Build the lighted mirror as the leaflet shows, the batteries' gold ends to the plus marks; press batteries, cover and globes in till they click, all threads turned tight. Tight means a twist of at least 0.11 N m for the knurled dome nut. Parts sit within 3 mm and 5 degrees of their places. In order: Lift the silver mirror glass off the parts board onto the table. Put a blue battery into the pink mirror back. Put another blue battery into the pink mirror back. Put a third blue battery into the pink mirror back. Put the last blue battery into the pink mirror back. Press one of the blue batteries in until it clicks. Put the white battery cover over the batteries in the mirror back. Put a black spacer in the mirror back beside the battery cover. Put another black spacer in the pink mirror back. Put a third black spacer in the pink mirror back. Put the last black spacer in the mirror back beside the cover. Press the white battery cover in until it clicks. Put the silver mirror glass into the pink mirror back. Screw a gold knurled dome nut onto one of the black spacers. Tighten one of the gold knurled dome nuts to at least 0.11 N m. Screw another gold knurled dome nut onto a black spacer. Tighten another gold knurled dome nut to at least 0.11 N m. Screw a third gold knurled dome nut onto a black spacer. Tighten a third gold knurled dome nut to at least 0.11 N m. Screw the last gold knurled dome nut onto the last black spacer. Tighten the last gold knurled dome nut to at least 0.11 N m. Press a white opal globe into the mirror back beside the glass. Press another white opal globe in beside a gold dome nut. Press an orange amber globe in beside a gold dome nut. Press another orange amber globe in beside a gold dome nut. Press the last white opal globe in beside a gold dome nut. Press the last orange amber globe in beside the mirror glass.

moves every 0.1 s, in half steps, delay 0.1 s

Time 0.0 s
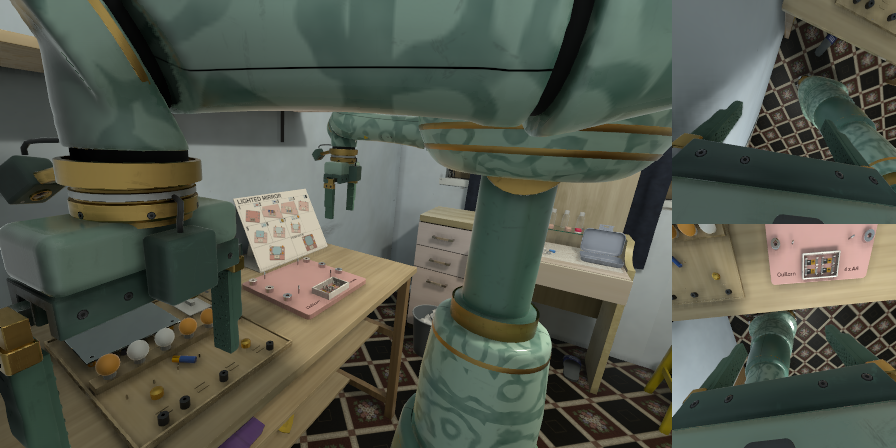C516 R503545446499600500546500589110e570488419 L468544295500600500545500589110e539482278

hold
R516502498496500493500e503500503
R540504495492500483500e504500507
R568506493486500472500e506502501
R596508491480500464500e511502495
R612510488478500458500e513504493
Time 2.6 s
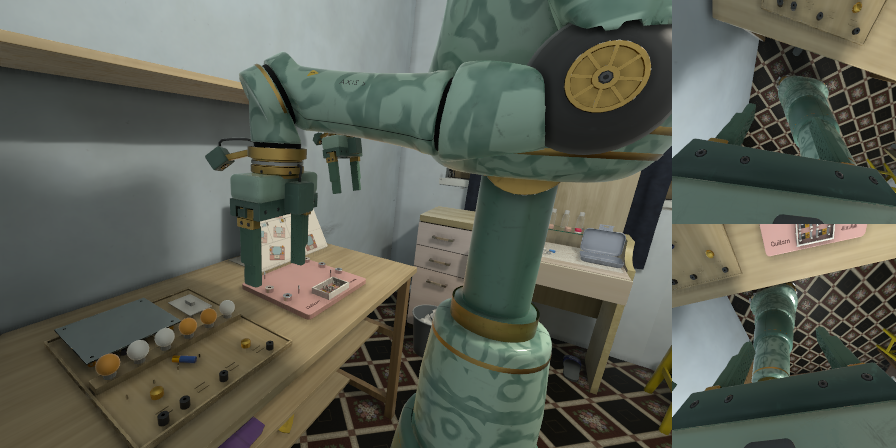C516 R505529443513598488556503583086e564486421 L479542350500600500553500585077e542489308

R418454502510508525500 L452446599500504500500e416498557
R418452502511508524495 L442440591502504500497e413490560
R418452502511508524500 L432434583502504500500e410482565
R418452502511508524495 L427432576500504500500e413472570
R419452504511508524500 L423430570500504500500
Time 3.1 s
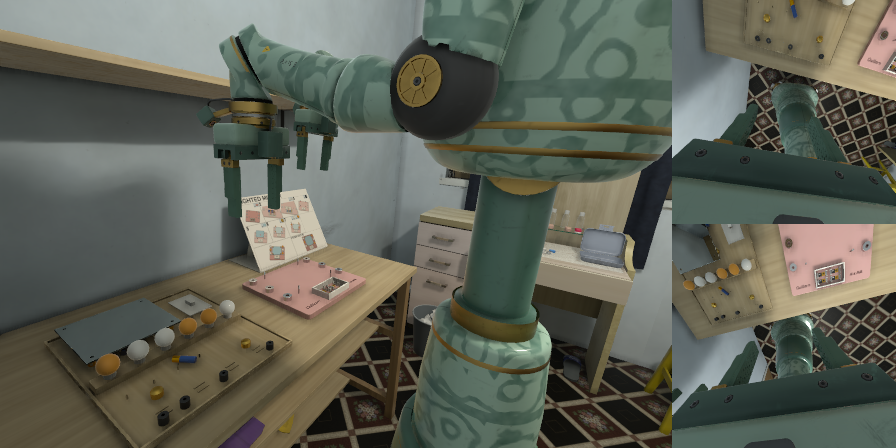C516 R483516443491600497560508579071e556482425 L464527374500600500556500583071e520487325

R419452504511508524496 L423430570502504500495
R421452503510508525500 L424430572502504500500
R423452503510508525497 L425430570500504502497
R433458503509506521500 L430434565500504502500
R443464500508506519500 L435440559500504502500
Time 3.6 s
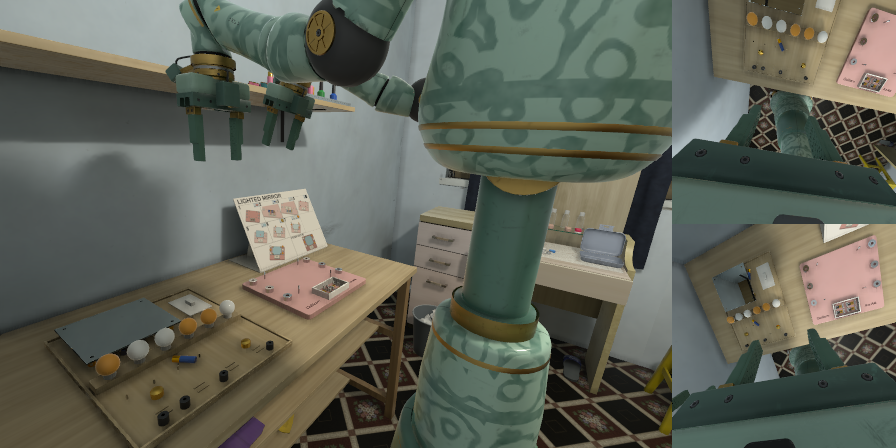C516 R461504444470595508564513576064e546477430 L444508393500600499559500581063e499473345

R459472499507504513500 L451456546
R469478501506502509500 L466468530502502502500
R485488499503502505500 L483482514
R496496499501500504497
L500500500500500500500
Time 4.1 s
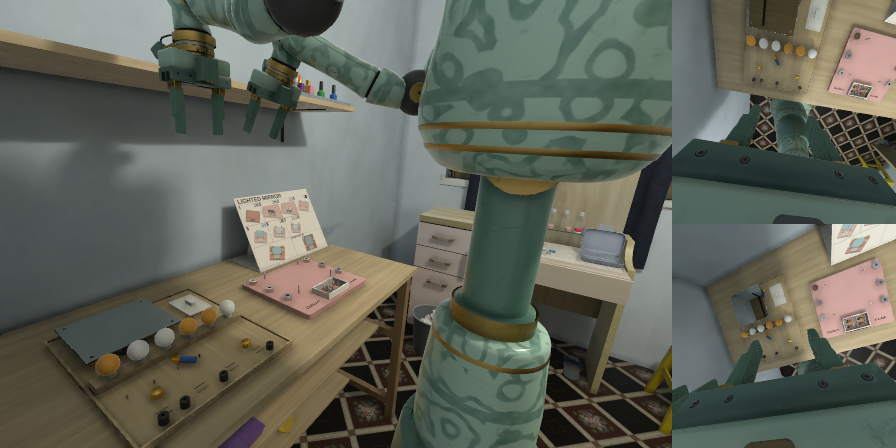C516 R453499444463592514565515574064e541473431 L434499402500600500561500579063e487459353

hold
hold
hold
hold
hold
hold
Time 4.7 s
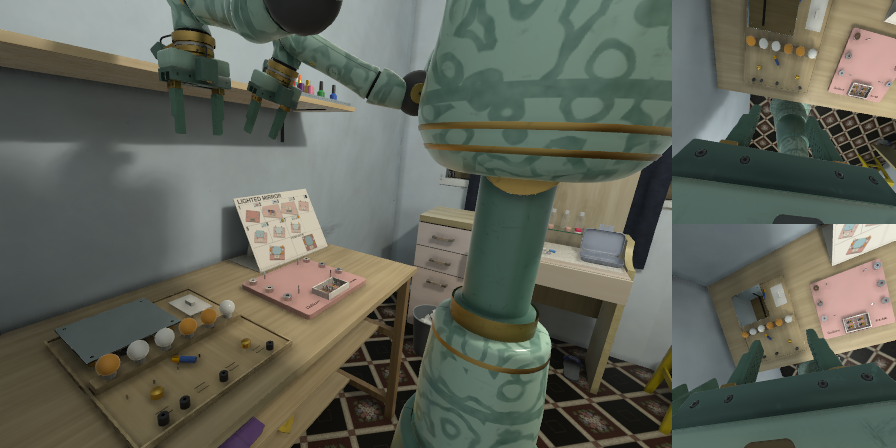C516 R453499444462592514565516575061e541473431 L434499402500600500561500579063e486458353

R502498500
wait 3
B502499502
B507498504
B512497507
B516495510
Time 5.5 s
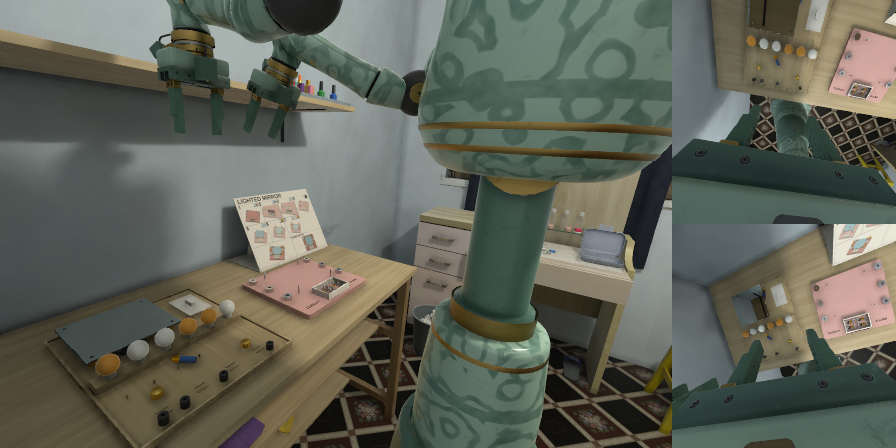C516 R452498444462591514564516575061e540473432 L434499402500600500560500580063e485458354

B519494513
R500500500 B521493515
L502498500 B523493515
B524493515
B524493516
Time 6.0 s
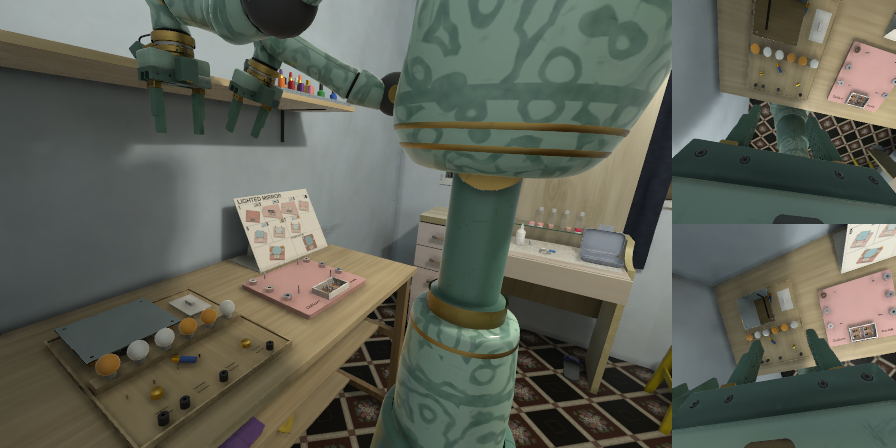C516 R441499446462592512561516578061e529473438 L425499403500600500557500582063e478458357

B523493516
B520494513
B517495511
B513496509
B509497506
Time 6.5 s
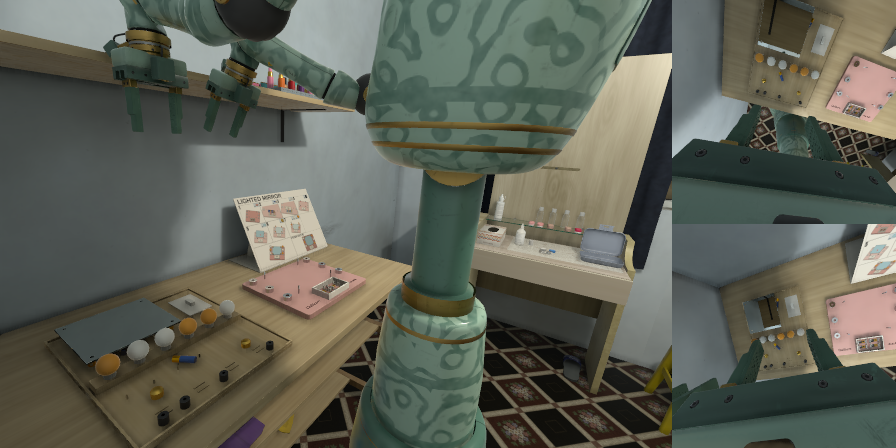C516 R427499448461592510556516581061e517473444 L413499404500600500552500585063e470458361

hold
hold
hold
hold
hold
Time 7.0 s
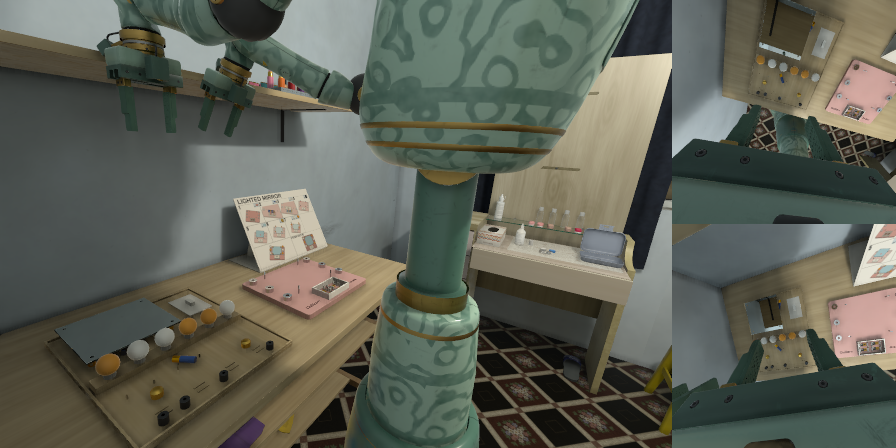C516 R425499448461592509556516582061e514473445 L411499404500600500551500586063e468458362

hold
hold
R502502500 L502502500
R502508500e500510500 L502508500e500510500
R502516500e500518500 L502516500e500518500
